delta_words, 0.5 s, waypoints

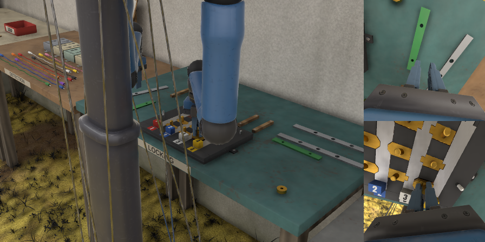R 58 716 1357, 0 100 0, 96 0 -29, 11. L -192 680 1713, 0 100 0, -75 0 67, 21. Base. Camera 769, 0 44 90, 100 0 0

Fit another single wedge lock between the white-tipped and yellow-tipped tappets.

R down 7 tipaway 0 close 11 L right 1 B500500500
